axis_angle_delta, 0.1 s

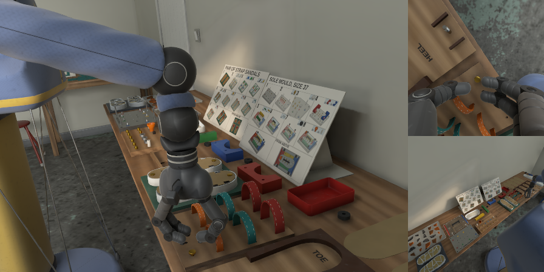R 650 -759 30, 0 0 -100, -92 39 0, 18, tips 0 -21 159, 15 19 160, -15 19 160. Base. Camera 672 -1405 474, 3 95 -32, 99 -7 -9

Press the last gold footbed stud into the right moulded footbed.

position: 0.0 -0.1 -1.0; rotation: -0.61 -0.60 0.52 0.5; thumb: 0.0 0.0 0.0; index: 0.0 0.0 0.0; middle: 0.0 0.0 0.1
base: 0.0 0.0 0.0
